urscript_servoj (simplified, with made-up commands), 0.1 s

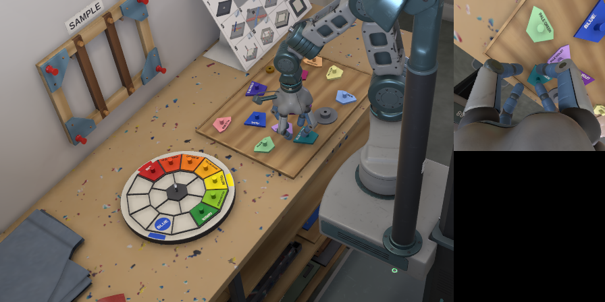R joints 66 -85 5 136 0 39 109, 378 -69 83, 0 0 -100, -2 -100 0, 41, tips 0 -30 157, 30 0 157, 0 30 157, -30 0 157. Torso joints 577. Base. Camera -376 1017 1388, 48 -50 -72, -80 -58 -13
servoj([1.1587, -1.4770, 0.0891, 2.3798, -0.0005, 0.6735, 1.9047])
rq_move(189)
set_thumb([0.000, -0.030, 0.157])
set_index([0.030, 0.000, 0.157])
set_middle([0.000, 0.030, 0.157])
set_ring([-0.030, 0.000, 0.157])
set_torso([0.577])
set_base([0.000, 0.000, 0.0000])

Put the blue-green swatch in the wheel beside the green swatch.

servoj([1.2217, -1.4190, 0.0999, 2.4154, -0.0004, 0.6270, 1.9407])
set_middle([0.000, 0.031, 0.158])
